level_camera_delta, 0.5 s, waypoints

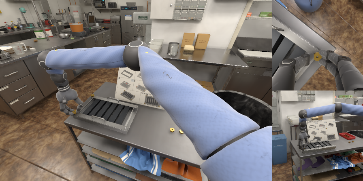R -412 570 561, 0 100 0, -96 0 -27, 14, tips 0 -22 176, 15 14 177, -15 14 177. Head -9 35. Camera 633, 0 58 81, 100 0 0

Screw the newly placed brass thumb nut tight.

R498501499500614500486t500510497i500494498m500495499
